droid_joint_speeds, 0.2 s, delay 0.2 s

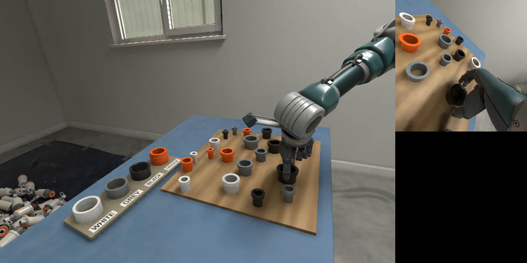R joints 54 98 -77 135 54 -101 143, 276 -436 48, -1 0 -100, -20 -98 0, 63, tips 15 7 125, 24 86 125, 6 86 125, -10 40 66, -21 39 60. Torso joints 634. Base. Camera 376 124 406, 23 -89 -40, -97 -22 -9

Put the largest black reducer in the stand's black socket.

[0.00, 0.00, 0.00, 0.00, 0.00, 0.00, 0.00, 0.61, 0.000, -0.011, -0.004, -0.004, 0.017, -0.004, 0.000, 0.021, 0.000, 0.000, 0.000, 0.000, 0.000, 0.000, 0.000, 0.000, 0.000, 0.000, 0.00]
